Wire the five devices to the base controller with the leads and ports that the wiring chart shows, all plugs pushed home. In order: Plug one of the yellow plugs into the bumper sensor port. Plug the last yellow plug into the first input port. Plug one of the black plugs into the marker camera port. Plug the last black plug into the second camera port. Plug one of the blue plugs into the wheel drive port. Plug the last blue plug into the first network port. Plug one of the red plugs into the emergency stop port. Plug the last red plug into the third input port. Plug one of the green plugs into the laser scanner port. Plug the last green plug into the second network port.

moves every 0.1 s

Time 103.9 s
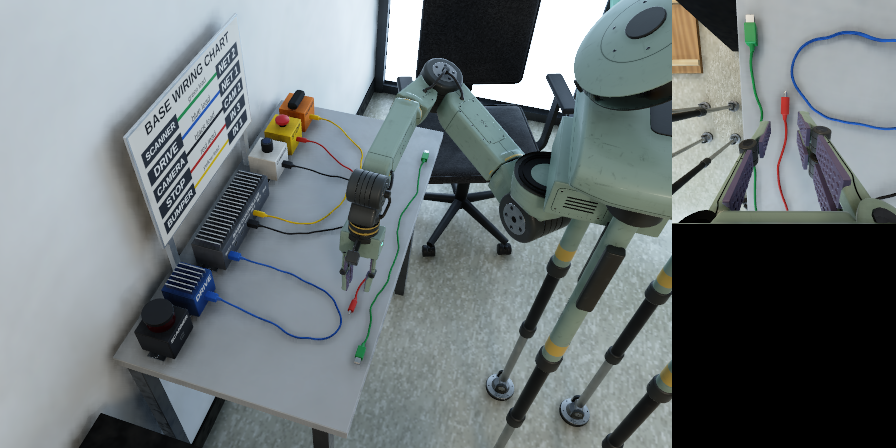C548 R517754441494598483405500532034e563690532

hold
R499505498500500500490
R498510496500501500500
R497516494
R497519493500502500500
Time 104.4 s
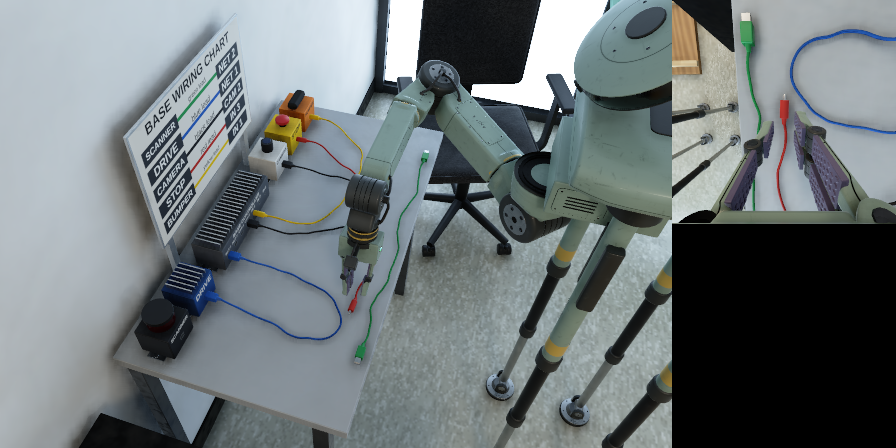C548 R517758440494598483406500533024e561691531

R497519494
R498517496
R499513498500501500500
R500509499
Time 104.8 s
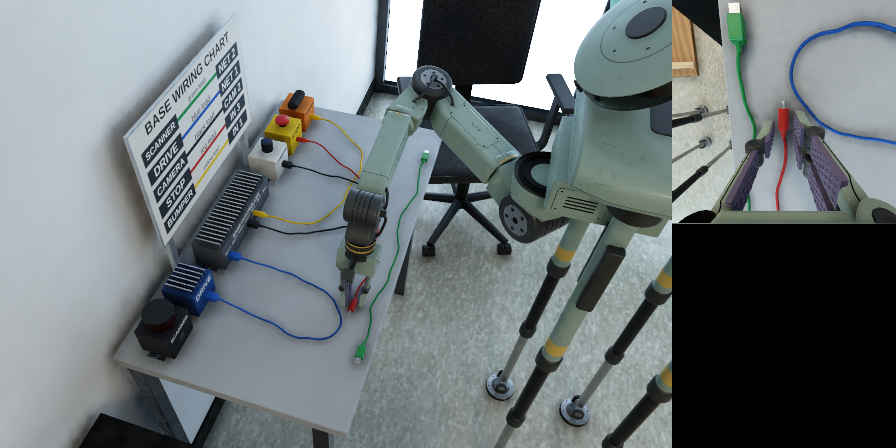C548 R516765438494598484406500535024e558694530

R500504500
hold
hold
R500502500500500500476
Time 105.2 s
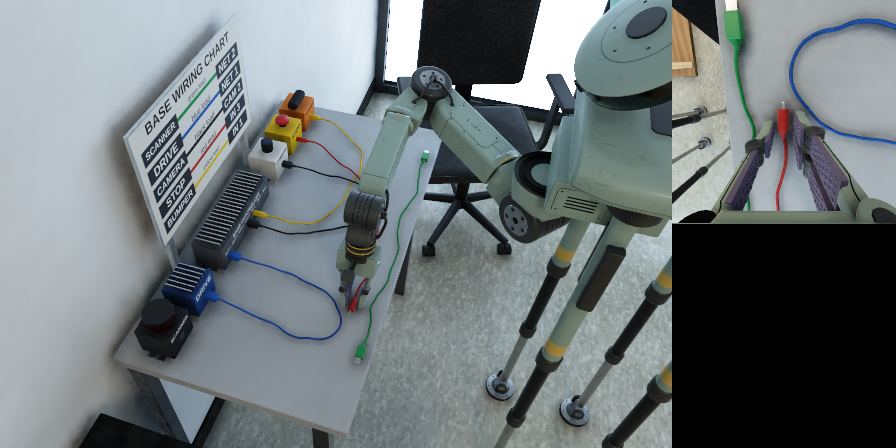C548 R516766438494599484406500535024e558694529

hold
hold
hold
hold
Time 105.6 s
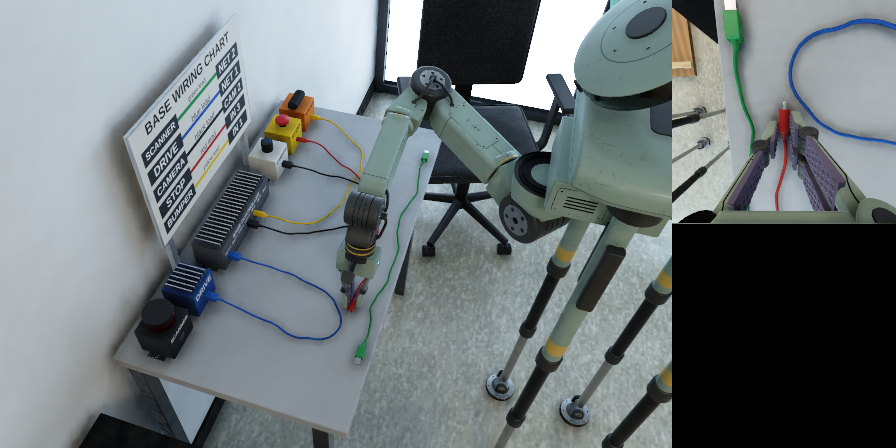C548 R516766438493599484406499535013e558693529

hold
hold
hold
hold
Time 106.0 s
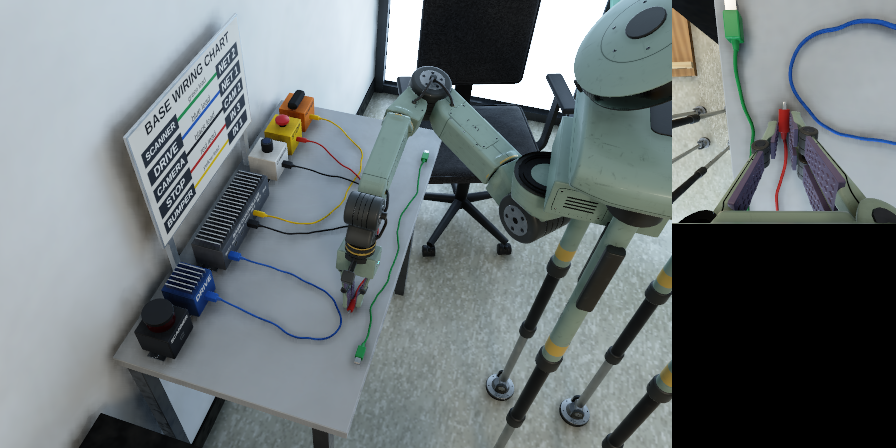C548 R516766438493599484406499535013e558694529

hold
R501496500
R500491501499501500500
R496487507496503501500
R493486514493506503500
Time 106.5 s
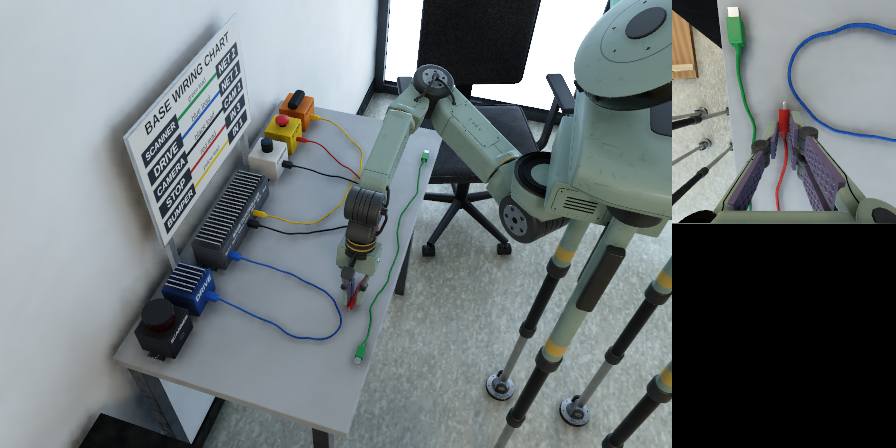C548 R515763439493598482407500537013e560693531

R490487521490509504500
R488488526488511506500
R488491530487512507500
R488494531487513508500
